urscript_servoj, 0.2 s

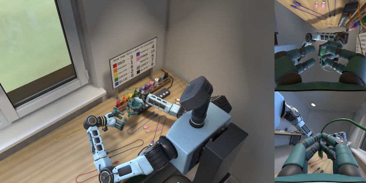R joints 37 -5 -22 63 120 -93 -6, 436 94 258, -46 81 35, 88 38 28, 0, tips 18 -3 132, 19 8 132, -19 8 132, -19 -9 132. L joints 31 42 -18 96 119 -93 -161, 438 142 218, -21 -92 -34, 97 -24 5, 22, tips 19 19 109, 19 -19 109, -19 -20 109, -19 19 109. Torso joints 677. Base. Camera -286 624 1294, 56 -44 -70, -64 -77 -2
servoj([0.6394, -0.0952, -0.3907, 1.1007, 2.1006, -1.6300, -0.1128]) # right
rq_move(255) # right
set_thumb([0.018, -0.003, 0.132]) # right
set_index([0.019, 0.008, 0.132]) # right
set_middle([-0.019, 0.008, 0.132]) # right
set_ring([-0.019, -0.009, 0.132]) # right
servoj([0.5388, 0.7347, -0.3128, 1.6691, 2.0732, -1.6168, -2.8085]) # left
rq_move(204) # left
set_thumb([0.019, 0.019, 0.109]) # left
set_index([0.019, -0.019, 0.109]) # left
set_middle([-0.019, -0.020, 0.109]) # left
set_ring([-0.019, 0.019, 0.109]) # left
set_torso([0.677])
set_base([0.000, 0.000, 0.0000])

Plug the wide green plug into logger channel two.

servoj([0.7311, -0.1147, -0.4029, 0.9550, 2.1444, -1.7846, -0.1178]) # right
set_thumb([0.018, 0.007, 0.126]) # right
set_index([0.019, -0.009, 0.124]) # right
set_middle([-0.019, -0.007, 0.124]) # right
set_ring([-0.019, 0.006, 0.124]) # right
servoj([0.5194, 0.7133, -0.3313, 1.7042, 2.0455, -1.5791, -2.7970]) # left
set_ring([-0.019, 0.019, 0.110]) # left
set_base([0.000, 0.000, 0.0002])
